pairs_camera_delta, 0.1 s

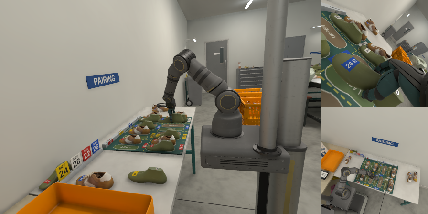R 84 86 1182, 9 97 24, 27 -26 93, 44, tips 12 7 104, 17 64 105, 3 64 105. Base. Camera 464, -9 -97 -24

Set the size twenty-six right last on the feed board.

position x=+2 y=+32 z=+11 rotation rx=-0.3 ry=-0.1 rz=+0.6 grip=-15 thumb thumb_x=+1 thumb_y=+27 thumb_z=-5 index index_x=+0 index_y=-17 index_z=-4 middle middle_x=+0 middle_y=-10 middle_z=-3 | base forward=+0 left=+0 turn_left=+0.0
